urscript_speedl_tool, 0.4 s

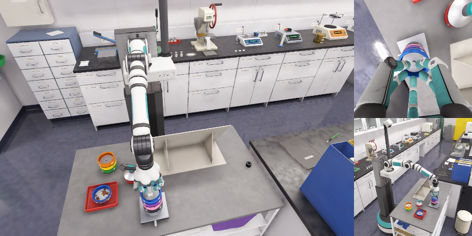R -120 759 462, 1 100 -4, 86 1 50, 28, tips 0 -22 146, 22 -7 146, 13 19 146, -12 18 146, -20 -6 146. Base. Camera 943, 0 64 77, 100 1 0

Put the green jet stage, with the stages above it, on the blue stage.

speedl(in_tool([-0.001, 0.000, -0.014, 0.00, 0.00, 0.00]), a=5)
rq_move(151)
set_thumb([0.000, -0.036, 0.002])
set_index([0.035, -0.011, 0.001])
set_middle([0.021, 0.028, 0.001])
set_ring([-0.021, 0.028, 0.001])
set_little([-0.033, -0.011, 0.001])
set_base([0.000, 0.000, 0.000])
